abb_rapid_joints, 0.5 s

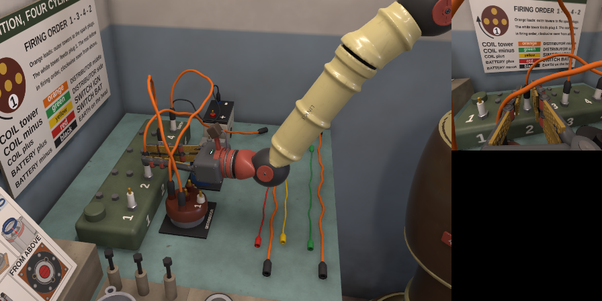R joints 35 19 89 39 -152 54 -16, 612 -540 930, 53 -84 -12, -84 -54 2, 22. Torso joints 264. Base. Camera 969 184 1471, -51 -65 -55, -78 62 0
MoveAbsJ [35.4,19.4,89.2,39.2,-152.3,53.8,-15.5], vmax, fine, tool0;
g_MoveTo 21.8;
Set_torso [263.7];
Set_base [0.0,0.0,0.0];

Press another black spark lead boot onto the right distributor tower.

MoveAbsJ [32.2,11.1,86.5,49.7,-126.6,52.5,-27.4], vmax, fine, tool0;
g_MoveTo 25.8;
